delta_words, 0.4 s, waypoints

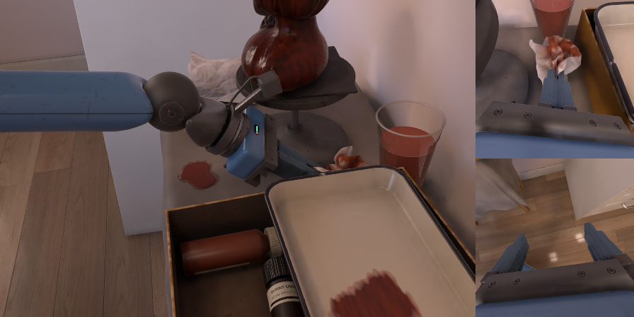R -328 394 92, 49 87 -4, 8 -10 -99, 94. L 75 501 645, 80 60 6, -3 14 -99, 3. Camera 540, -3 59 81, 100 5 0

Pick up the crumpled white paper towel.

R left 1 L left 66 up 45 near 1 tipleft 1 open 3
